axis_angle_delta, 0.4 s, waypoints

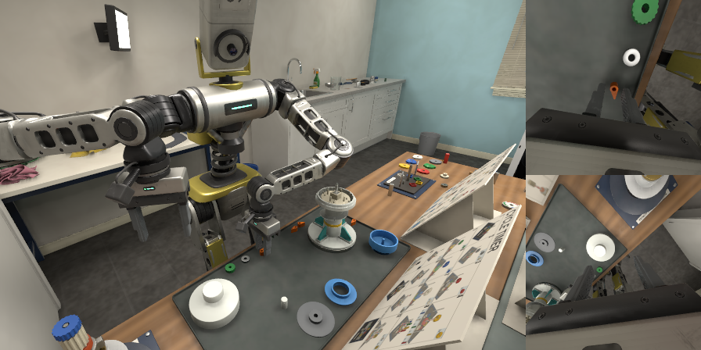R 310 -342 274, 0 0 -100, -55 -84 0, 70. L 262 -65 28, 1 0 -100, -100 4 -1, 29. Base. Camera 728 -448 578, -69 58 -44, 66 75 -3

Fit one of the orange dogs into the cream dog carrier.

right position: 0.0 0.0 0.0
left position: 0.0 0.0 -0.2; rotation: -0.61 0.07 0.79 0.1; gripper: 0.0
base: 0.0 0.0 0.0
